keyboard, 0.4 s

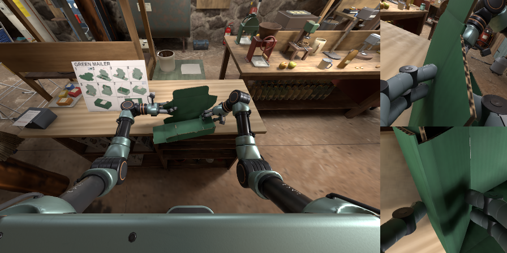R 111 584 492, -48 86 20, -88 -47 -8, 42, tips 0 -26 145, 12 29 146, -12 36 146. L -79 491 492, 98 11 14, 16 -31 -94, 0, tips 0 -3 141, 12 -14 144, -12 -22 145. Base. Head 0 53. Camera 1485, 0 80 60, 100 0 0

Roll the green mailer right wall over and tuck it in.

R> d2 f7 w10 i10 q12 l4 x11 thumb 0 4 0 index 0 -2 0 middle 0 -3 0
